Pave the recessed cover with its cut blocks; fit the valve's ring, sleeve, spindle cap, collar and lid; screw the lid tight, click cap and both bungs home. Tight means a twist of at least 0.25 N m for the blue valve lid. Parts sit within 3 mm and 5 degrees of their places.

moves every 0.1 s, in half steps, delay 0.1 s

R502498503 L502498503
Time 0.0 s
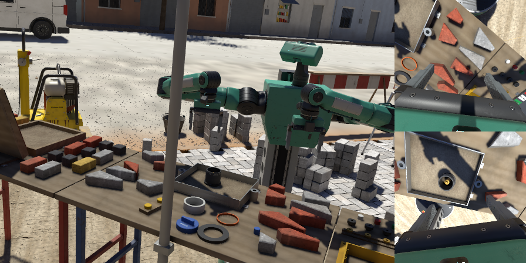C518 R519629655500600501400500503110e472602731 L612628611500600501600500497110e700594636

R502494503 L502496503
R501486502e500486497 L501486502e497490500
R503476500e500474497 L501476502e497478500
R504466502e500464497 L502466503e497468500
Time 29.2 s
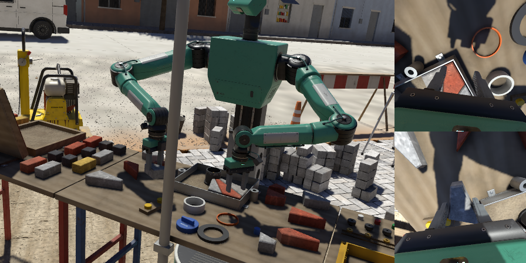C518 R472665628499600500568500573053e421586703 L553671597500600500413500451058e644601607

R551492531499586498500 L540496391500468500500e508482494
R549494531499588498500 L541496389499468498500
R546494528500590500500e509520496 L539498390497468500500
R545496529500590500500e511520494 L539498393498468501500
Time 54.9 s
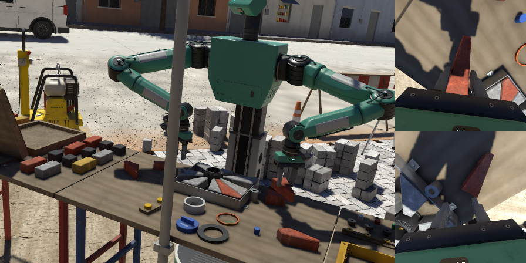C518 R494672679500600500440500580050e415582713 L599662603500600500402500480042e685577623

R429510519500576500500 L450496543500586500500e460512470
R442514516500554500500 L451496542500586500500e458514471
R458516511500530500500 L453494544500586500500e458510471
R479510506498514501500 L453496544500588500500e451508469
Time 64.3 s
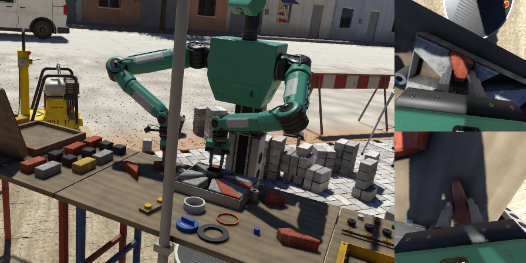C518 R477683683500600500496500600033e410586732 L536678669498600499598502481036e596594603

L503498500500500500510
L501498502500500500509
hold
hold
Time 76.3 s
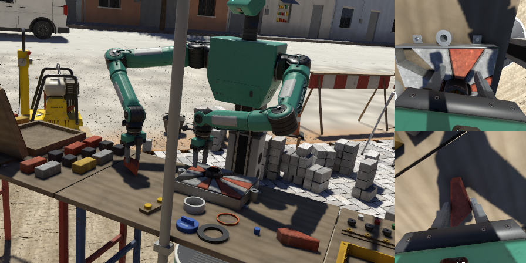C518 R442675667500600500569500573046e407576741 L518672663499600500559501581063e589597607

R530430497500498500500 L559478425
R554450494500492500500 L573490407502496499493
R584466491500484500500 L576498402502496499500
R608474490500476500500 L576500402500496500500
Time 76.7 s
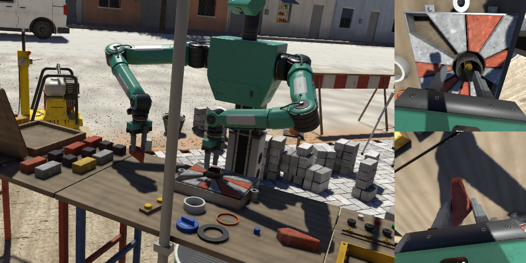C518 R450662666500600500565500576046e406571742 L531668646500600500557500582056e606590601

R620482492500470500500e512508420 L576500402498496501500
R624488491500468500500e520510404 L576500402499496498500
R625492493500466500500e528514398 L576500402499494498500e592468503
R624492491499464498500e536516395 L575500400500494500500e587468509
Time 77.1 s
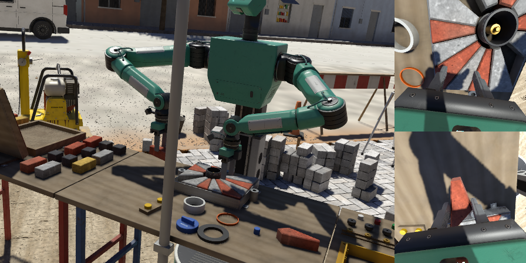C518 R476659664499600500547500588046e409572726 L547668624500600500554500584056e630584599

R621492491499462498500e544518393 L575502400500496500500e581474514
R620492492500460500500e554518393 L575502403500496500500e568478514
R622490492500460500500e565518390 L575500403500494500500e563482517
R622490492499462498500e576518395 L575500403499494498500
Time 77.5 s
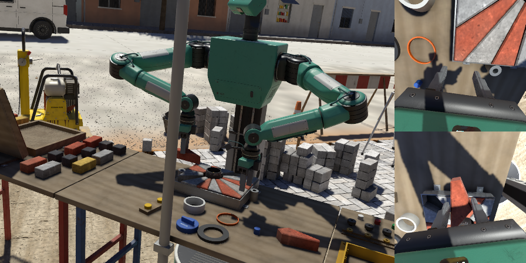C518 R503658663499600500518500598046e419576702 L563669601500600500551500586056e648578602

R620492492499464498500e582514400 L573500404499496498500
R620492492502464499500e590512404 L571500406500496500500
R620492492500466500500e596514412 L573500404498494501500
R617494492499468498500e596514425 L573500404
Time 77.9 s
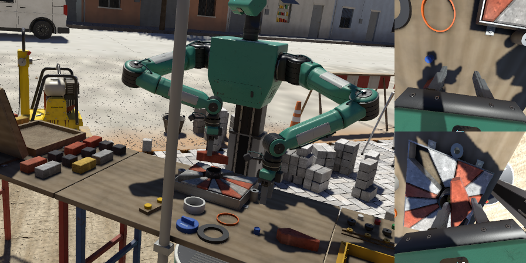C518 R530657660499600501490499600046e438580679 L580670579500600501547500588056e659575606

R614500494499472498500e600516434 L572500403499496498500
R598510496499478498500e590516449 L570504407499496498500
R568526496499486498500 L568512411499496498500
R539538498499492498500 L559518422
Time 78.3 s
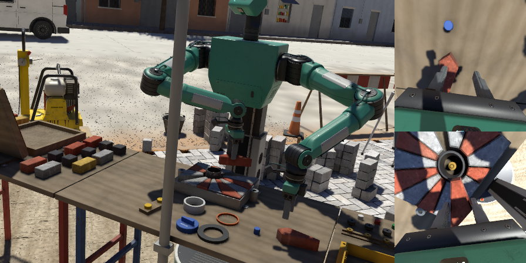C518 R553659659499600500471500596046e460583664 L596671558499600500545500590056e664574608

R514542502 L536524448
R501534504 L516524475
R496518505500500500500 L505512494
hold
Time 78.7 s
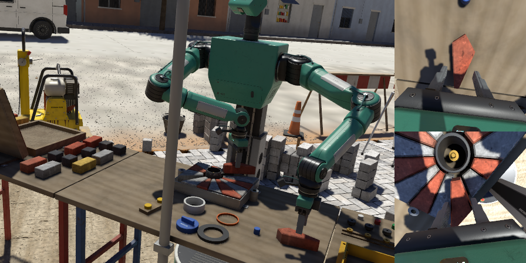C518 R556668659500600500469500595046e466589663 L603677547500600500544500590056e662578607

L501498504
L501498504500498500500
R498496501
hold
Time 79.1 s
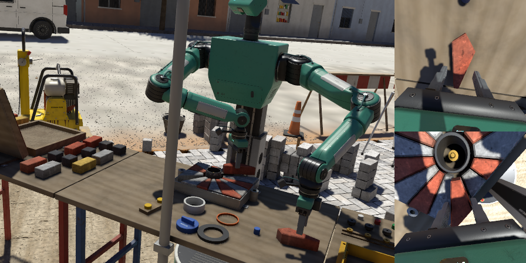C518 R557668659499600500469500595046e466590663 L604677547500600500543500590056e662578607

hold
hold
R498496504 L495496504
R496496505 L494496505
hold
